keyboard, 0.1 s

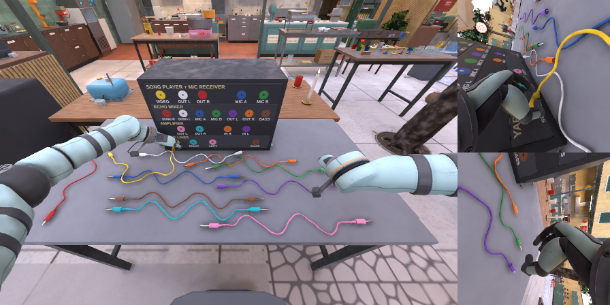R 332 406 302, 52 85 7, -4 -5 100, 13, tips 14 21 91, 15 57 92, 5 37 63. L -242 474 496, 5 90 44, -100 5 -1, 4, tips 15 -26 90, 17 -47 92, 5 -38 52. Base. Head 0 35. Camera 524, 0 71 70, 100 0 0

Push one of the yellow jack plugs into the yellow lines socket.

L> w2 x4
